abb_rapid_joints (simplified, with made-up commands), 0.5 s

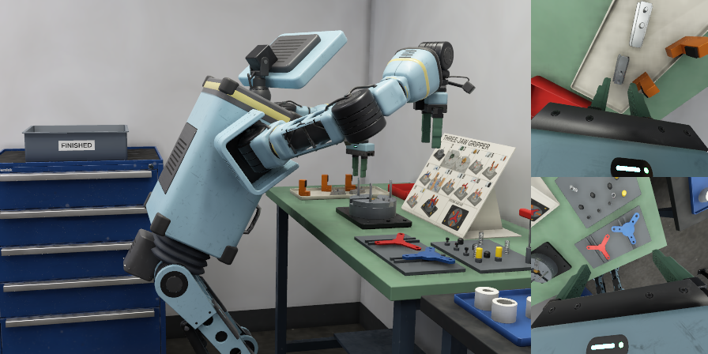R joints 152 62 -96 92 -72 114 -131, 462 -401 309, 1 0 -100, -27 -96 0, 110. L joints 125 46 -105 54 100 -86 29, 623 463 82, 0 0 -100, -37 93 0, 32. Torso joints 406. Base. Camera -327 -1887 487, 23 96 -17, 97 -24 1
T_ROB_R: MoveAbsJ [151.8,61.8,-95.5,92.4,-71.6,114.1,-130.7], v10, fine, tool0;
T_ROB_R: g_MoveTo 110.0;
T_ROB_L: MoveAbsJ [124.6,45.9,-104.6,53.6,99.9,-86.1,28.5], v10, fine, tool0;
T_ROB_L: g_MoveTo 32.0;
Set_torso [406.1];
Set_base [0.0,0.0,0.0];

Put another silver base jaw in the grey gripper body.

T_ROB_R: MoveAbsJ [151.8,61.7,-95.5,92.4,-71.6,114.1,-130.7], v10, fine, tool0;
T_ROB_L: MoveAbsJ [122.8,45.8,-104.3,53.2,99.6,-84.7,28.3], v20, fine, tool0;
Set_base [-0.1,0.0,0.0];
